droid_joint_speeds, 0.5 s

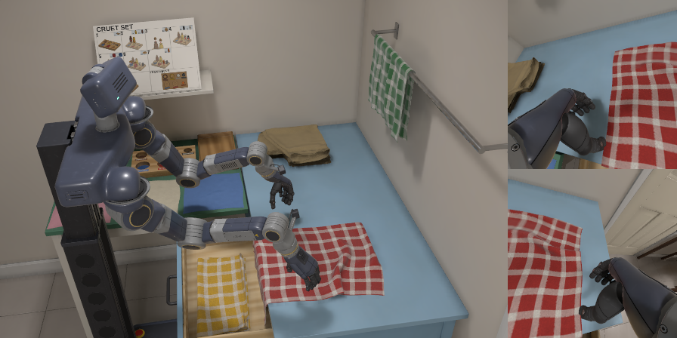R joints -35 42 57 85 -29 -84 10, 557 -209 901, -11 29 -95, 83 -50 -25, 58, tips 15 10 124, 21 83 126, 4 83 126, -13 84 121, -28 85 109. L joints 22 37 -41 84 12 -90 56, 560 157 901, -11 -29 -95, -83 -50 25, 59, tips 15 -10 124, 21 -83 126, 4 -84 125, -12 -84 122, -28 -86 109. Torso joints 627. Base. Camera 304 -1351 2117, 9 82 -57, 99 -14 -4

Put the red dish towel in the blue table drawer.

[0.16, 0.00, -0.21, -0.29, 0.20, 0.41, -0.49, 0.39, 0.000, 0.000, 0.000, 0.000, 0.000, 0.000, 0.000, 0.000, 0.000, 0.000, 0.000, 0.000, 0.000, 0.000, 0.000, -0.07, 0.19, -0.17, -0.32, 0.04, 0.49, -0.44, 0.39, 0.000, 0.000, 0.000, 0.000, 0.000, 0.000, 0.000, 0.000, 0.000, 0.000, 0.000, 0.000, 0.000, 0.000, 0.000, 0.000, 0.000, 0.000, 0.000]
